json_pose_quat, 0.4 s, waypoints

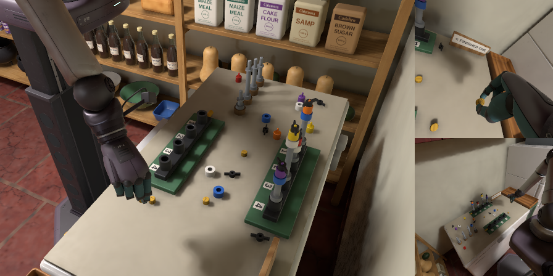R 503 -309 138, 3 -2 -100, 89 -46 3, 4, tips 15 33 124, 16 60 125, 6 44 67, -10 41 58, -21 40 53. Base. Camera 870 -681 739, -36 66 -66, 88 48 0
{"arm": {"position": [0.503, -0.309, 0.138], "rotation": [0.015, 0.854, 0.521, 0.008], "gripper": 0.004, "thumb": [0.015, 0.033, 0.124], "index": [0.016, 0.060, 0.125], "middle": [0.006, 0.044, 0.067], "ring": [-0.010, 0.041, 0.058], "little": [-0.021, 0.040, 0.053]}, "base": [0.000, 0.000, 0.000]}

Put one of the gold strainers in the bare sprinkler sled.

{"arm": {"position": [0.464, -0.192, 0.142], "rotation": [0.011, 0.853, 0.522, 0.007], "gripper": 0.000, "thumb": [0.016, 0.042, 0.122], "index": [0.017, 0.052, 0.122], "middle": [0.006, 0.044, 0.063], "ring": [-0.010, 0.042, 0.056], "little": [-0.021, 0.041, 0.051]}}
